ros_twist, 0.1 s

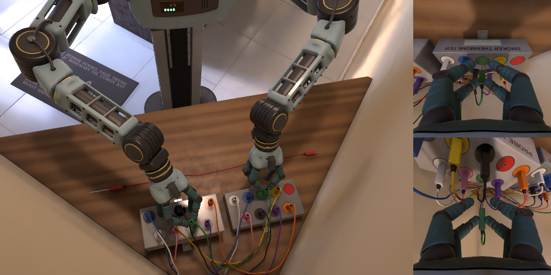R 689 -109 163, 63 29 -72, -42 91 -1, 25, tips 19 -21 131, 19 21 131, -19 11 129, -19 -11 129. L 631 119 101, 48 0 -88, 1 100 0, 21, tips 19 19 131, 19 -19 131, -19 -11 129, -19 11 129. Base. Camera 819 -126 906, -40 13 -91, 22 98 5

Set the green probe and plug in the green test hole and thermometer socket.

right_twist: {linear: {x: 0.000, y: 0.000, z: 0.000}, angular: {x: 0.00, y: 0.00, z: 0.00}}
right_gripper: {position: 0.025}
right_thumb: {thumb_x: 0.000, thumb_y: 0.000, thumb_z: 0.000}
right_index: {index_x: 0.000, index_y: 0.000, index_z: 0.000}
right_middle: {middle_x: 0.000, middle_y: 0.000, middle_z: 0.000}
right_ring: {ring_x: 0.000, ring_y: 0.000, ring_z: 0.000}
left_twist: {linear: {x: 0.000, y: -0.001, z: -0.005}, angular: {x: 0.00, y: 0.00, z: 0.00}}
left_gripper: {position: 0.021}
left_thumb: {thumb_x: 0.000, thumb_y: 0.000, thumb_z: 0.000}
left_index: {index_x: 0.000, index_y: 0.000, index_z: 0.000}
left_middle: {middle_x: 0.000, middle_y: 0.000, middle_z: 0.000}
left_ring: {ring_x: 0.000, ring_y: 0.000, ring_z: 0.000}
cmd_vel: {linear: {x: 0.000, y: 0.000}, angular: {z: 0.00}}
